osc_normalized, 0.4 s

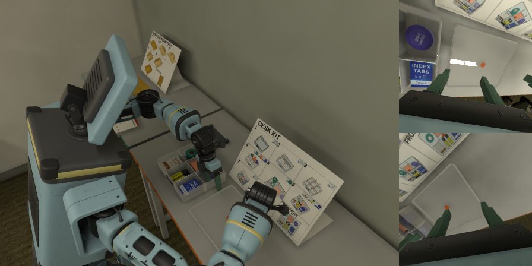R 455 -405 122, 2 19 -98, -37 -91 -18, 70. L 455 -179 122, 0 -26 -96, 0 -96 26, 70. Base. Camera 65 -810 1012, 37 67 -65, 85 -52 -6

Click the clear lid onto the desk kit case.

[-0.001, 0.017, 0.014, 0.084, -0.080, 0.423, -0.27, 0.000, 0.000, 0.000, 0.000, 0.000, 0.000, -0.28, 0.000, 0.000, 0.000]
